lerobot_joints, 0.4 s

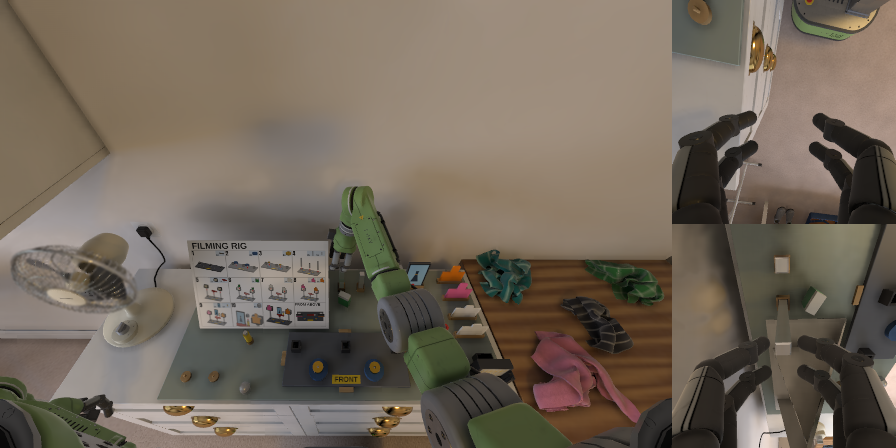R joints -14 32 32 40 149 124 -27, 624 -3 178, 0 21 -98, -100 0 0, 29, tips 18 -22 147, 18 22 146, -18 23 146, -18 -22 147. L joints 72 -7 30 91 118 150 56, 196 550 103, 0 0 -100, -99 -16 0, 59, tips 18 38 146, 18 -37 147, -18 -37 147, -18 37 147. Torso joints 791. Base. Camera 116 2 841, 72 0 -70, 0 -100 0
{"right_j1.pos": -14.4, "right_j2.pos": 31.7, "right_j3.pos": 31.6, "right_j4.pos": 40.0, "right_j5.pos": 148.6, "right_j6.pos": 124.4, "right_j7.pos": -26.7, "right_grip.pos": 23, "right_thumb_x.pos": 18.2, "right_thumb_y.pos": -22.2, "right_thumb_z.pos": 146.8, "right_index_x.pos": 18.4, "right_index_y.pos": 22.5, "right_index_z.pos": 146.4, "right_middle_x.pos": -18.4, "right_middle_y.pos": 22.5, "right_middle_z.pos": 146.4, "right_ring_x.pos": -18.4, "right_ring_y.pos": -22.4, "right_ring_z.pos": 146.6, "left_j1.pos": 72.1, "left_j2.pos": -7.4, "left_j3.pos": 29.6, "left_j4.pos": 91.1, "left_j5.pos": 118.4, "left_j6.pos": 149.8, "left_j7.pos": 55.7, "left_grip.pos": 46, "left_thumb_x.pos": 17.9, "left_thumb_y.pos": 37.7, "left_thumb_z.pos": 146.4, "left_index_x.pos": 18.4, "left_index_y.pos": -36.8, "left_index_z.pos": 146.6, "left_middle_x.pos": -18.4, "left_middle_y.pos": -37.4, "left_middle_z.pos": 146.6, "left_ring_x.pos": -18.4, "left_ring_y.pos": 37.5, "left_ring_z.pos": 146.8, "t1.pos": 790.8, "forward.pos": 0.0, "left.pos": 0.0, "turn_left.pos": 0.0}

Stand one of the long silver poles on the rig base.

{"right_j1.pos": -14.5, "right_j2.pos": 31.4, "right_j3.pos": 31.3, "right_j4.pos": 40.3, "right_j5.pos": 149.0, "right_j6.pos": 123.6, "right_j7.pos": -26.2, "right_grip.pos": 0, "right_thumb_x.pos": 18.2, "right_thumb_y.pos": -5.3, "right_thumb_z.pos": 143.4, "right_index_x.pos": 18.4, "right_index_y.pos": 2.7, "right_index_z.pos": 141.6, "right_middle_x.pos": -18.4, "right_middle_y.pos": 2.6, "right_middle_z.pos": 141.6, "right_ring_x.pos": -18.4, "right_ring_y.pos": -2.4, "right_ring_z.pos": 141.8, "left_j1.pos": 72.1, "left_j2.pos": -7.4, "left_j3.pos": 29.6, "left_j4.pos": 91.1, "left_j5.pos": 118.4, "left_j6.pos": 149.9, "left_j7.pos": 55.7, "left_grip.pos": 46, "left_thumb_x.pos": 17.9, "left_thumb_y.pos": 37.6, "left_thumb_z.pos": 146.4, "left_index_x.pos": 18.4, "left_index_y.pos": -37.2, "left_index_z.pos": 146.7, "left_middle_x.pos": -18.4, "left_middle_y.pos": -37.5, "left_middle_z.pos": 146.6, "left_ring_x.pos": -18.4, "left_ring_y.pos": 37.7, "left_ring_z.pos": 146.6, "t1.pos": 790.8, "forward.pos": 0.1, "left.pos": 0.0, "turn_left.pos": 0.0}
